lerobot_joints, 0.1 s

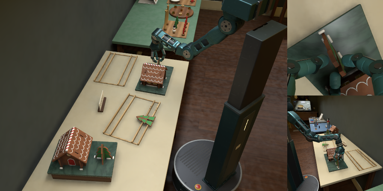R joints -10 33 68 -22 -75 -148, 581 41 97, -15 -5 -99, -91 40 12, 25, tips 0 -21 152, 18 10 152, -18 11 152. Torso joints 812. Base. Camera -665 1169 1284, 58 -46 -68, -62 -78 0
{"j1.pos": -9.7, "j2.pos": 32.6, "j3.pos": 68.3, "j4.pos": -22.4, "j5.pos": -75.4, "j6.pos": -148.1, "grip.pos": 17, "thumb_x.pos": 0.0, "thumb_y.pos": -20.5, "thumb_z.pos": 152.4, "index_x.pos": 18.0, "index_y.pos": 10.4, "index_z.pos": 152.2, "middle_x.pos": -18.5, "middle_y.pos": 10.7, "middle_z.pos": 152.2, "t1.pos": 812.3, "forward.pos": 0.0, "left.pos": 0.0, "turn_left.pos": 0.0}

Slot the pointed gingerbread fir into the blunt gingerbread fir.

{"j1.pos": -9.7, "j2.pos": 33.1, "j3.pos": 69.7, "j4.pos": -22.3, "j5.pos": -77.2, "j6.pos": -148.8, "grip.pos": 17, "thumb_x.pos": 0.0, "thumb_y.pos": -20.5, "thumb_z.pos": 152.5, "index_x.pos": 18.3, "index_y.pos": 10.1, "index_z.pos": 152.6, "middle_x.pos": -18.5, "middle_y.pos": 10.8, "middle_z.pos": 152.1, "t1.pos": 812.3, "forward.pos": -0.3, "left.pos": 0.0, "turn_left.pos": 0.0}
